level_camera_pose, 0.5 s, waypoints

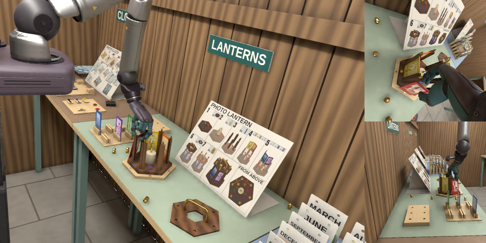R -93 527 1098, -17 98 -11, 91 11 -40, 26, tips 15 26 124, 24 67 126, 6 67 125, -10 40 66, -21 39 60. Base. Camera 646, 6 37 93, 99 -16 0
R477632525483598489591511460026t500500500i500500500m500500500r500500500l500500500 B500500500

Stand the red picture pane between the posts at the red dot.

R476633525484598488591511461016t500504500i500493499m500496500
